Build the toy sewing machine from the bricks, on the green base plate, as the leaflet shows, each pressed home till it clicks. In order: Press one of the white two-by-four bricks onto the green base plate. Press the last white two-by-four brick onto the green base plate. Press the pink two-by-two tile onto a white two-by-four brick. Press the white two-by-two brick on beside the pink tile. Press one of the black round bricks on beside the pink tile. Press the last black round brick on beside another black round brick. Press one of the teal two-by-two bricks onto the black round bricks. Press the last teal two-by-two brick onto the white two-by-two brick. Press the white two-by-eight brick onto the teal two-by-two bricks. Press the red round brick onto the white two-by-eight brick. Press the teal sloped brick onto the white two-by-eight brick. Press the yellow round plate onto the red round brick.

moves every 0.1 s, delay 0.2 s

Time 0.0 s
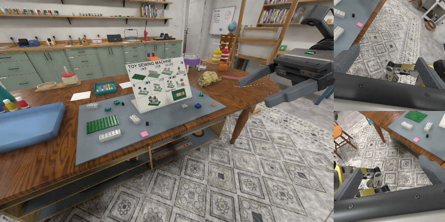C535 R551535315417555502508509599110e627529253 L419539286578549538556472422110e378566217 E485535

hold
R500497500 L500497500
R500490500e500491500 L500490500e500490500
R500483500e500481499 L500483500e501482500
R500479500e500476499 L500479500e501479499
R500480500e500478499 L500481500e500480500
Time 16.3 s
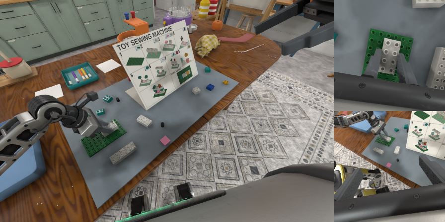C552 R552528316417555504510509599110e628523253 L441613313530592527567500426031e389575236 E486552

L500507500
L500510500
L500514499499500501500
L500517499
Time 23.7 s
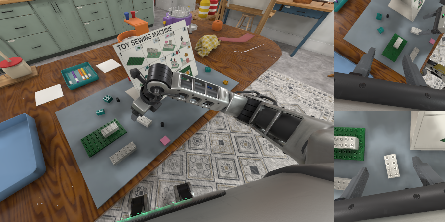C552 R475601325462589524554500584072e564574304 L411536293525582551589500455054e372540219 E486552

R501522500
R501514499
R500509500500501501460
R499505500500500501460
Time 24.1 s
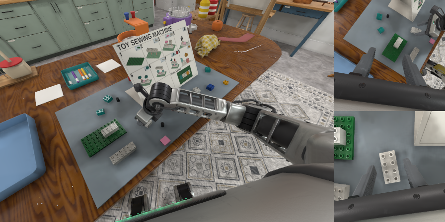C552 R475615325462589524554500584054e566579300 L411536293525582551589500455054e372540219 E486552

R500503500500500500469
hold
hold
R499489499500499500500
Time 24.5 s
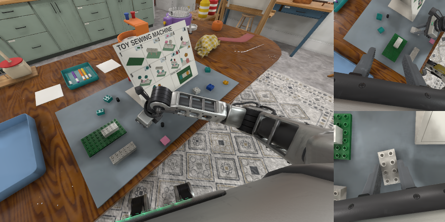C552 R475617325461589525554500584031e567579300 L411536293525582551589500455054e372540219 E486552

R496476497500497501500
R488469493501492502500
R481473487502487503500
R478486485502484504500
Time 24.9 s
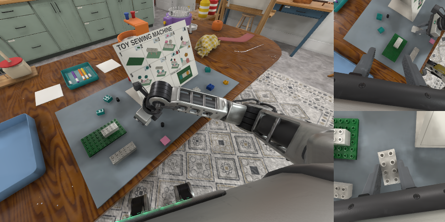C552 R474610324460588523551500586031e566578301 L411536293525582551589500455054e372540219 E486552

R477499484502483505500
R477504485502483505500
R477505485501483504500
R477503486500482503500
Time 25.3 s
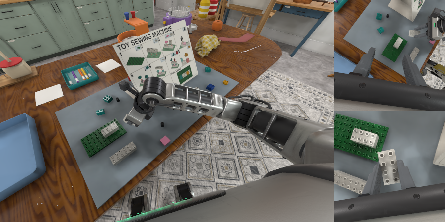C552 R464605317450585515529500596031e562576303 L411536293525582551589500455054e372540219 E486552

R479501487500482503500
R480498489500482502500
R481496490500482501500
R482494491500483500500
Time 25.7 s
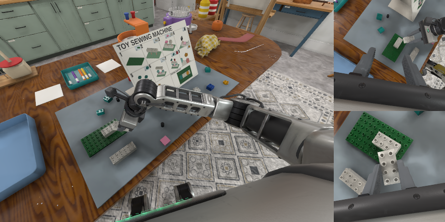C552 R454606311444583501501500600031e556576304 L411536293525582551589500455054e372540219 E486552

R482494492500483500500
R481494492500482499500
R480493492501482497500
R479493492502483496500
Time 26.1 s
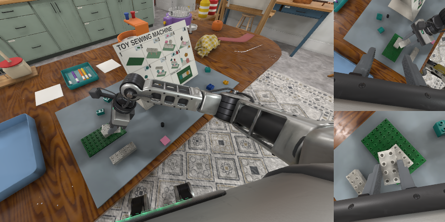C552 R446604307445583486474500597031e548572306 L411536293525582551589500455054e372540219 E486552

R478495492502483496500
R477498492502483496500
R477503492503484496500
R480515493503486497500
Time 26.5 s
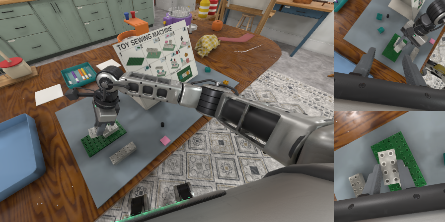C552 R436602304456586474449500586031e533565307 L411536293525582551589500455054e372540219 E486552

R485525495503489498500
R491525497502494499500
R497518499501498499500
R500510500
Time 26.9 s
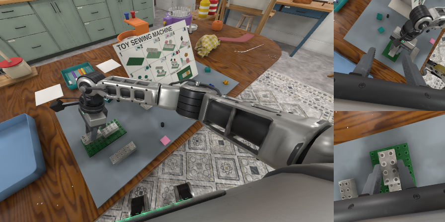C552 R428609301466589469433500575031e519561303 L411536293525582551589500455054e372540219 E486552

hold
hold
R500500500
hold
hold
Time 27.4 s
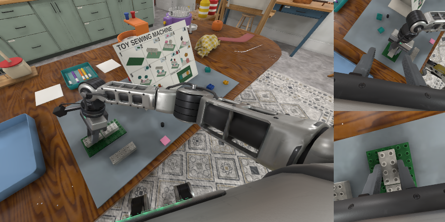C552 R428613301466589470433500574031e517562301 L411536293525582551589500455054e372540219 E486552

R501500501
R502500502
R502501502
R501502501
R500503500
R500505500
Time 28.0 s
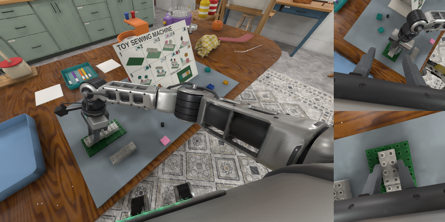C552 R428613301466589470433500574031e517562301 L411536293525582551589500455054e372540219 E486552

R500507500
R500510500
R500514500501500499500
R500518500
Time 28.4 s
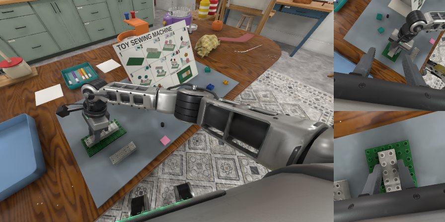C552 R428614302466589470433500574031e517563301 L411536293525582551589500455054e372540219 E486552

hold
hold
R501507500
R501501500500500499500
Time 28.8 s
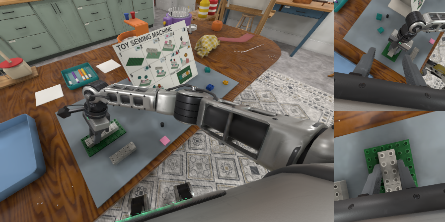C552 R428616302466589470433499574031e516563301 L411536293525582551589501455054e372541219 E486552

R500500500
hold
hold
hold
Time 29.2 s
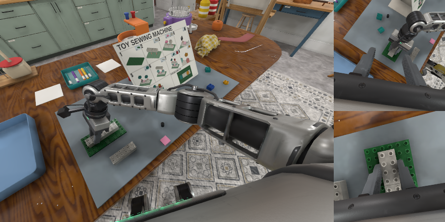C552 R428615301466589469433500574031e517563301 L411536293525582551589500455054e372540219 E486552

R501500500500500500514
hold
R500500500
hold
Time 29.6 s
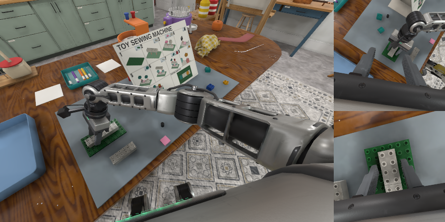C552 R429615301466589469433500574045e517563301 L411536293525582551589500455054e372540219 E486552

R501492501500501500500 L506504501
R504479503500502500500 L516512503500502500500
R513470508500506500500 L527520505499503500500
R525469516500511499500e531497517 L536526507498504501500
R535475522500515499509e540501517 L540528508498505501500
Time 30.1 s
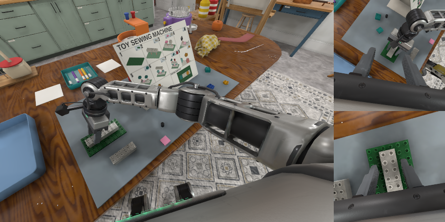C552 R429611302465589470434500575045e519562302 L414539294526582551589500454054e373542220 E486552

R539485524500518500500e544505514 L541529508498505501500
R540493525500518500500 L541530507498505501500
R540498526499518500500 L541530506498505502500
R540499526499518500500 L541529505498505502500
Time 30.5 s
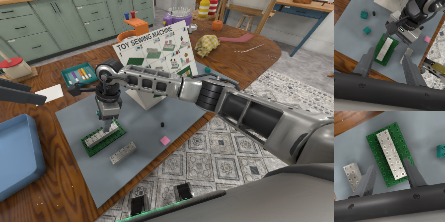C552 R443600311460589479452499588054e535562310 L431551297528584546586500448054e375549231 E486552

R541500526500518499500 L542529505498505501500
R541500526500518499500 L542529504498505501500
R541499527500518500500 L541529503498505502500
R541499527500518500500 L541529503498505502500
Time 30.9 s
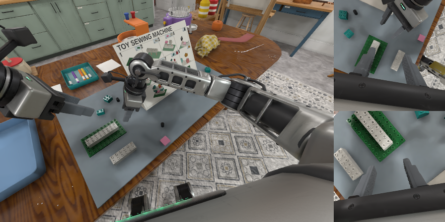C552 R461600322456589490478500598054e555564311 L449564300529586541581500442054e382557246 E486552

R541500527500519500500 L541530503498505501500
R541500528500518500500 L541530502498505501500
R541499528500518500500 L541529501498505502500
R542500527500518500500 L541529501498504502500
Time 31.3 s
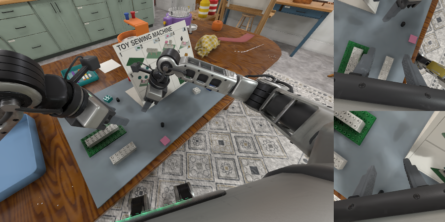C552 R480599334455589503507500600054e572564309 L468578301530588536577500436054e394566258 E486552

R541500527500518500500 L541529502498504501500
R541500528500519500500 L540531502498504501500
R541500528500519500500 L537533501499504501500
R541500527500518500500 L530531500499504501500
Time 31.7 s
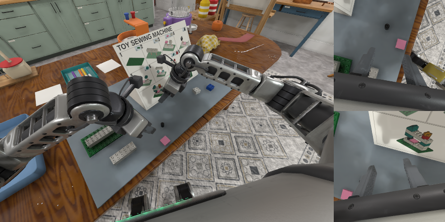C552 R498599346457589516534500594054e585562305 L486591302530590531572500431054e408573266 E486552

R540500527500518500500 L519527501
R540500527500518500500 L509519501
R541501527500518499500 L503509500
R540503527500519500500
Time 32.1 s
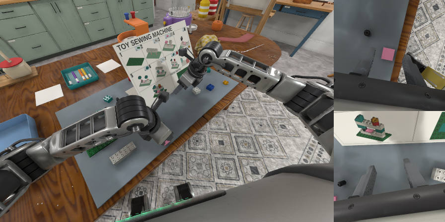C552 R517599359463589527560500580054e594559301 L500605302529591528569500427054e418578268 E486552

R540506527500519500500
R534510523500515500500
R525515516500511500500
R514514509500507499500
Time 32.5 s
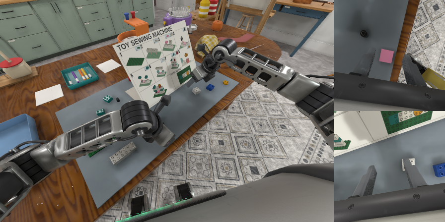C552 R535600371472589536580501560054e599557298 L501607302530591528569500427054e419579267 E486552

R505507503
hold
hold
R500500500
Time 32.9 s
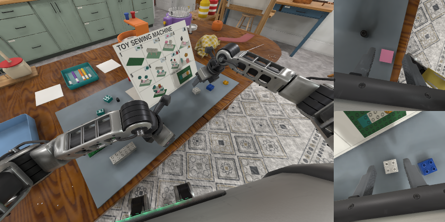C552 R542605375477589539586500551054e599558297 L500607302530591528569500427054e419579267 E486552

L499507500
L499518500
L499524500
L500523500
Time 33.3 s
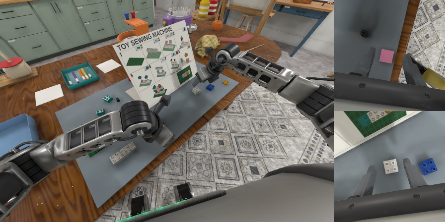C552 R542605375477589539586500551054e599558297 L500608302530591528569500427054e418580267 E486552

L500518500
L500512500
L500506500
L500503500
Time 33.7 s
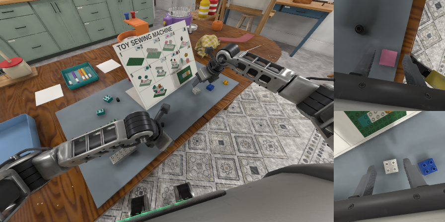C552 R542605375477589539586500551054e599558297 L500618302530591528569500427054e417582263 E486552

hold
hold
L500500500500501500460
L500500500500500500460
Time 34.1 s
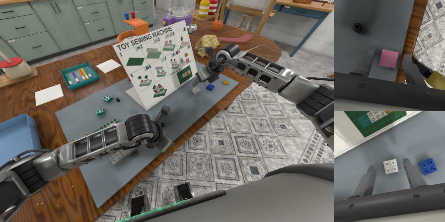C552 R542605375477589539586500551054e599558297 L500619303530591528569500427054e417583263 E486552

L500500500500500500460
L500500499500500500469
hold
L500500500
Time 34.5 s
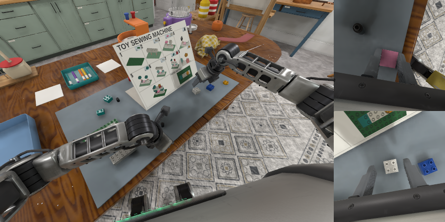C552 R542605375477589539586500551054e599558297 L500619302530591528568500427031e417583263 E486552

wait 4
L498485500
L494470500
L482463501
L469465501e478486499
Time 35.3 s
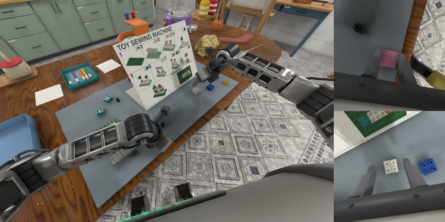C552 R542605375477589539586500551054e599558297 L500617302530591528568500427031e417582263 E486552

L457478502
L449492502500501500500
L445498503
L445499503
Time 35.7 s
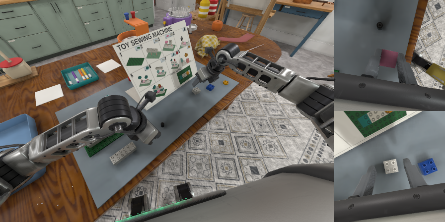C552 R542605375477589539586500551054e599558297 L487603303530591528568500427031e407576262 E486552

L445499502
L445499502
L445499503500501500500
L446501503
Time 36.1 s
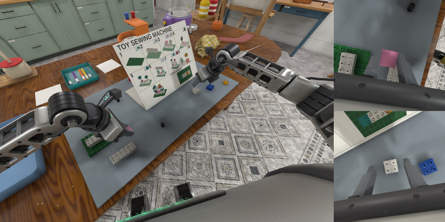C552 R542605375477589539586500551054e599558297 L463602304530591528568500426031e389568248 E486552

L452508502
L460516502
L476519501500500501500
L490517500
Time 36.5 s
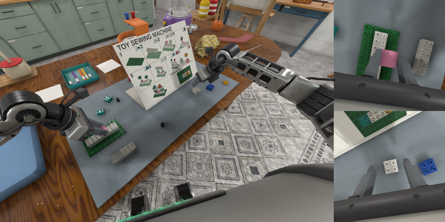C552 R542605375477589539586500551054e599558297 L439603305531591528567500426031e379559233 E486552

L497510500
L499504500
hold
hold
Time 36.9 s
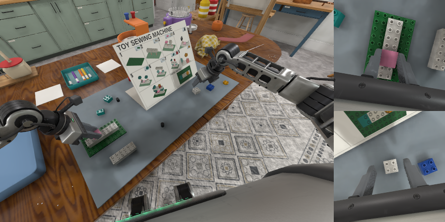C552 R542605375477589539586500551054e599558297 L433610305530591528567501426031e378558229 E486552

L501500500
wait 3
L500502500
L500503500500499500500
L500504500
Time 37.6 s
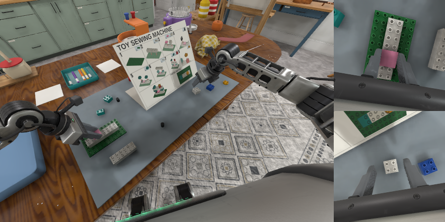C552 R542605375477589539586500551054e599558297 L433610305530591528567501426031e378558229 E486552

L500505500
L500506500
L500507500
L500509500
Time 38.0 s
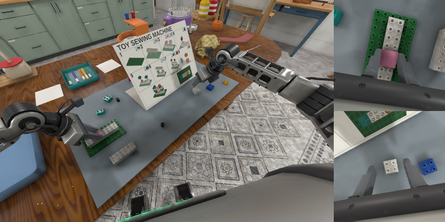C552 R542605375477589539586500551054e599558297 L433612305530591528568500426031e378559229 E486552

L500511500499500500500
hold
hold
L500505500
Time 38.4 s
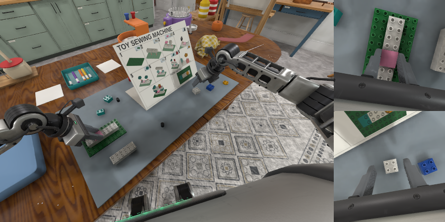C552 R542605375477589539586500551054e599558298 L433613306530591528567501426031e378560229 E486552

L500501500
hold
L500500500
hold
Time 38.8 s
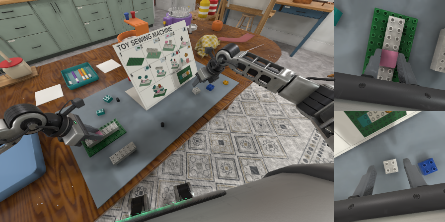C552 R542605375477589539586500551054e599558297 L433613305530591528567500426031e378559229 E486552

hold
L500500500500500500514
hold
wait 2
R500506500 L500493500
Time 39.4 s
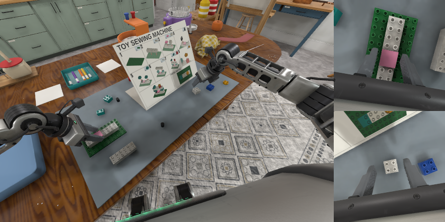C552 R542605375477589539586500551054e599558297 L433613305530591528568500426045e378559229 E486552

R500518499 L499481500
R499524499 L496469499500497500500
R500522500 L492461497500493500500
R500517500 L487465496500489500509
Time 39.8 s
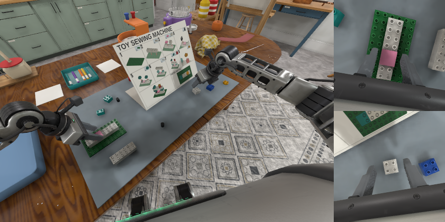C552 R542609375477589539586500551054e599560297 L433609305530591528567500426045e378558229 E486552

R500512499 L483478494500486499500
R500507500501500500460 L480487493500484499500
R500504500501500500460 L479489492500483500500
R500502500500500500460 L479488493501483500500
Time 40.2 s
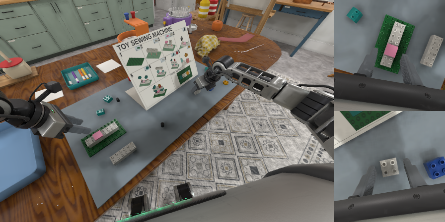C552 R542617375477589539586500551054e598562296 L427595304526591532578500438045e375551225 E486552

R500501500500500500490 L479488493501483500500
R500501500500500500490 L481489493500485500500
R500501500500500500490 L485492495500489500500
L491495497500493500500
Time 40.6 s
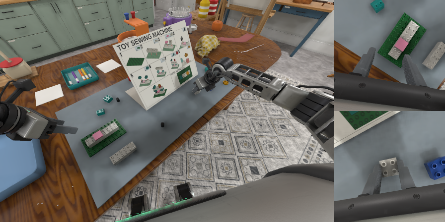C552 R542617375477589540586500551031e598563296 L418590300516591539592500460054e373542217 E486552

L496498499
L499500500500499500500
hold
hold
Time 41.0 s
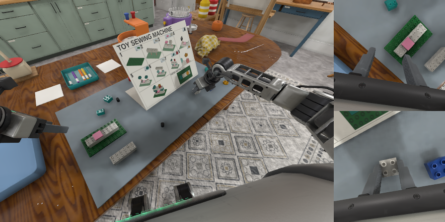C552 R542617375477589540586500551031e598563296 L414587299512591541596500472054e372539213 E486552

hold
hold
R498487498
R494472496
R483464490500499500500
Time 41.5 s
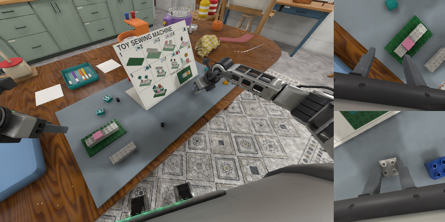C552 R542617375477589539586500551031e598563296 L413587299512591541596500472054e372538213 E486552

R471467483499498500500
R462477478499498500500
R456488474500497500500
R454495472500497500500
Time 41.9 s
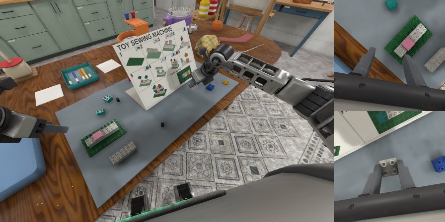C552 R532602369476589539585500552031e598559298 L413587299512591541596500472054e372539213 E486552

R454498472500497500500
R453499472500497501500
R453499472500497501500
R454498472500497500500
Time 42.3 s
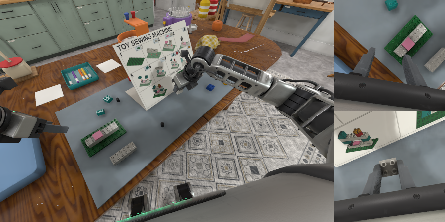C552 R512600357475589538583500556031e590562302 L413587299512591541596500472054e372539213 E486552

R454498472499497500500
R453499472499497500500
R454499473500497500500
R454499472
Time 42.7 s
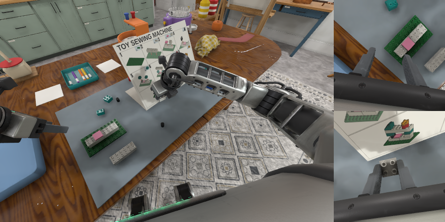C552 R491600344473589536580500560031e576567306 L413587299512591541596500472054e372539213 E486552

R454498472500498500500
R454498472500497500500
R454499472500497500500
R454501472500497501500
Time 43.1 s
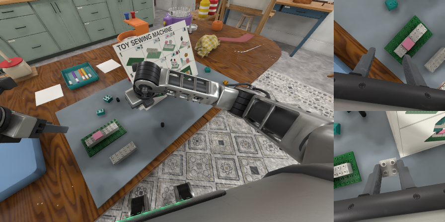C552 R470599332472589535578500563031e558569308 L413587299512591541596500472054e372539213 E486552

R455503473500497501500
R460511476500497500500
R468518480
R481519488500499501500
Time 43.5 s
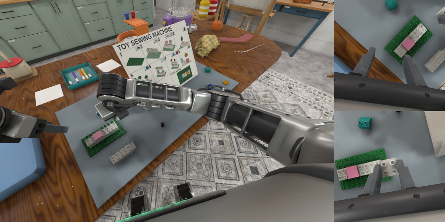C552 R450600320470589534575500566031e539569306 L413587299512591541596500472054e372539213 E486552

R492516495e496502497
R498510499e500497502
R500504500e501495504
L500500500
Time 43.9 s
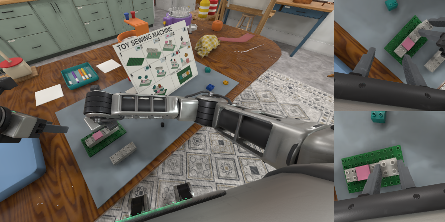C552 R443608315469589534574500567031e531571303 L413587299512591541596500472054e372539213 E486552

hold
hold
R500502501
R500504501500499499500
R501504500
